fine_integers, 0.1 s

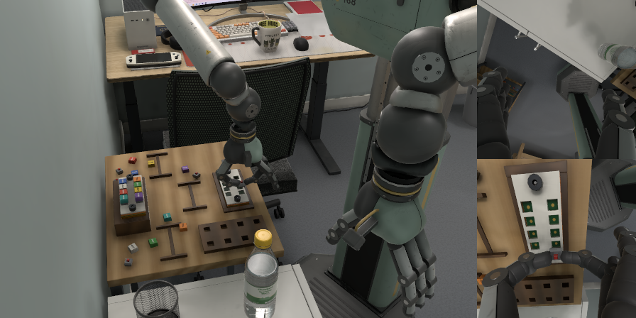R 328 -156 861, 0 0 -100, -89 46 0, 10, tips 0 -15 129, 23 83 142, 0 13 130, -23 83 143. L 485 309 1094, 0 0 -100, 0 -100 0, 126, tips 0 76 145, 23 -74 147, 0 -74 147, -23 -74 147. Camera 935 525 1629, -53 -60 -60, -76 65 1
32757,-15587,86065,16326,-26834,45,988,0,-1490,12860,2303,8265,14245,0,1268,13009,-2303,8273,14269,48458,30937,109430,31403,0,-36,12610,0,7572,14487,2303,-7407,14654,0,-7407,14654,-2303,-7407,14654

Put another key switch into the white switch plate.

32850,-15542,85309,16321,-26829,51,0,0,-1310,12697,2303,8228,14264,0,850,12821,-2303,8236,14287,48421,30885,109462,31402,11,-29,12610,0,7572,14487,2303,-7407,14654,0,-7407,14654,-2303,-7407,14654
